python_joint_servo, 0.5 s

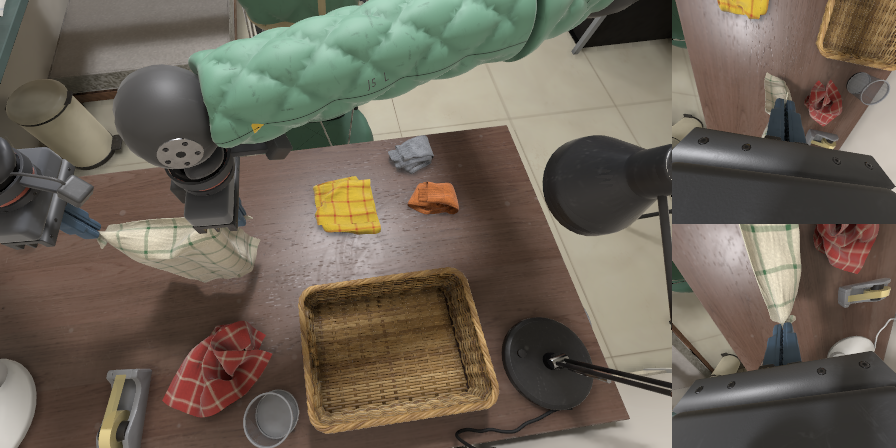R joints 105 55 -99 103 -81 91 -43, 778 -330 292, 0 0 -100, 100 0 0, 2. L joints 102 16 -95 90 101 -88 -17, 779 -115 293, 0 0 -100, 100 0 0, 3. Torso joints 589. Base. Camera 997 16 740, -40 2 -92, 9 100 -1
right.servo_j([1.833, 0.966, -1.727, 1.794, -1.421, 1.590, -0.749])
right.gripper.move(0.002)
left.servo_j([1.776, 0.281, -1.651, 1.575, 1.758, -1.542, -0.289])
left.gripper.move(0.003)
torso.move(0.589)
base.move(0.000, 0.000, 0.000)

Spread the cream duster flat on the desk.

right.servo_j([1.833, 0.966, -1.727, 1.794, -1.421, 1.590, -0.751])
right.gripper.move(0.001)
left.servo_j([1.776, 0.281, -1.651, 1.575, 1.758, -1.542, -0.287])
left.gripper.move(0.000)
